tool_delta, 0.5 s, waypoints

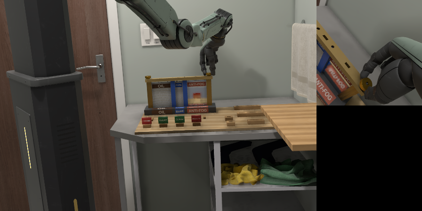R 215 246 1689, 1 100 0, -25 0 97, 4, tips 7 39 149, 33 70 150, 8 54 84, -13 50 75. Base. Camera 444, -2 23 97, 100 7 0

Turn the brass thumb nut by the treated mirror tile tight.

R500500500500500500496t517511496i490491496m500500499r500500500 B500500500
